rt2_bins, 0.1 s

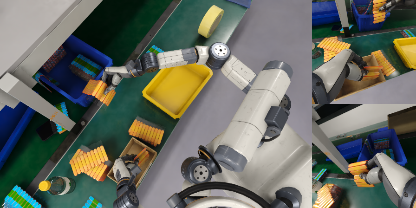R 514 261 1004, -20 79 -58, 97 24 0, 0, tips 15 40 124, 22 51 126, 4 54 125, -12 43 120, -27 49 109. L 233 320 917, 6 -62 -78, -93 -33 18, 0, tips 15 -40 123, 22 -52 125, 5 -53 124, -13 -48 122, -27 -50 109. Camera 101 311 1796, 28 -21 -94, -61 -79 -1

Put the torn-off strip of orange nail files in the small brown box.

0 128 128 128 128 128 128 255 128 128 128 128 128 128 128 128 128 128 128 128 128 128 128 129 128 116 128 128 128 255 129 129 128 128 128 128 128 128 128 128 128 128 128 128 128
